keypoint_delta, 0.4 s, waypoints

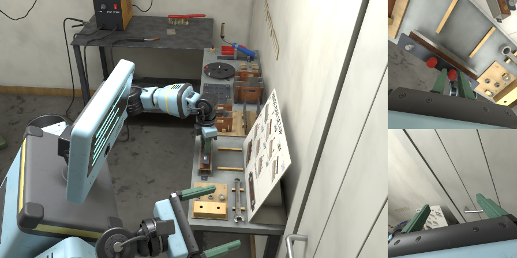R 60 567 449, 92 7 39, 36 29 -89, 110. L 58 920 1067, 1 100 -1, 31 -1 -95, 27. Base. Camera 1827, 1 61 79, 100 -1 0

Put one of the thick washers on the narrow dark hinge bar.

R500500500 L498461488502500493497501508 B500500500
